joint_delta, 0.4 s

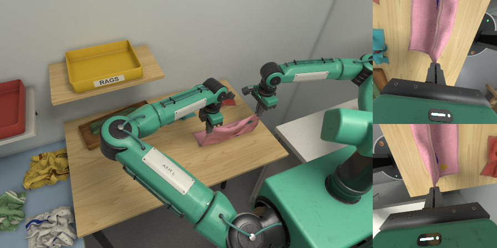R joints 106 37 -96 112 103 -89 -16, 514 -125 157, 1 0 -100, 100 0 1, 2. L joints 113 35 -104 112 106 -83 -16, 512 117 156, 1 0 -100, -100 -1 -1, 2. Torso joints 620. Base. Camera -59 458 921, 62 -26 -74, -38 -92 1

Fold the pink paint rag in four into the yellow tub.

R484512491549479519535498 L492507486546481525535498 B500500500
